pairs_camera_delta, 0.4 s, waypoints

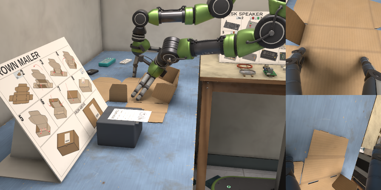R 47 -139 1501, 51 73 45, 82 -57 -1, 126, tips 0 -101 128, 12 99 132, -12 102 129. L -13 -20 1285, -58 74 35, 16 -32 94, 126, tips 0 78 144, 12 -75 146, -12 -80 144. Base. Camera 1252, -1 -94 -35

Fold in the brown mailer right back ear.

R: position x=-1 y=+3 z=-1 rotation rx=-1.1 ry=-0.9 rz=-1.7 thumb thumb_x=+0 thumb_y=-4 thumb_z=-4 index index_x=+0 index_y=+4 index_z=-5 middle middle_x=+0 middle_y=+0 middle_z=+0 | L: position x=+1 y=+14 z=+3 rotation rx=-0.9 ry=-0.1 rz=-0.7 grip=-3 thumb thumb_x=+0 thumb_y=-2 thumb_z=+1 index index_x=+0 index_y=+1 index_z=+0 middle middle_x=+0 middle_y=+6 middle_z=+2 | base forward=+0 left=+0 turn_left=+0.0
